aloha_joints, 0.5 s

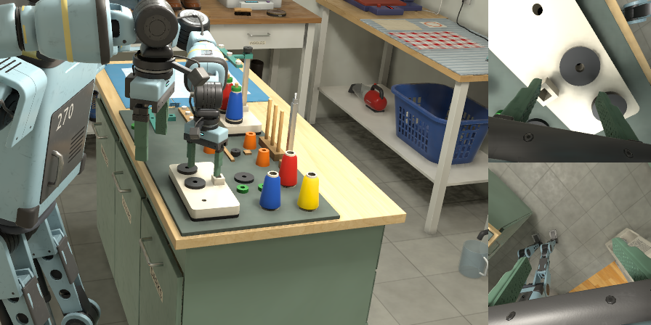R joints -9 130 31 92 -52 95 -159, 400 -408 432, 0 0 -100, 0 -100 0, 110. L joints 101 47 -109 119 -98 74 -38, 373 206 94, 0 1 -100, -93 37 0, 73. Torso joints 510. Base. Camera 714 -1513 936, -12 90 -42, 98 17 8
[1.765, 0.828, -1.900, 2.084, -1.713, 1.299, -0.671, 0.67, -0.162, 2.269, 0.547, 1.612, -0.911, 1.650, -2.767, 1.00, 0.510, 0.000, 0.000, 0.000]

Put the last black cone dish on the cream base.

[1.780, 0.914, -1.903, 1.917, -1.650, 1.285, -0.579, 0.69, -0.160, 2.269, 0.548, 1.613, -0.910, 1.651, -2.766, 1.00, 0.509, 0.000, 0.000, 0.000]
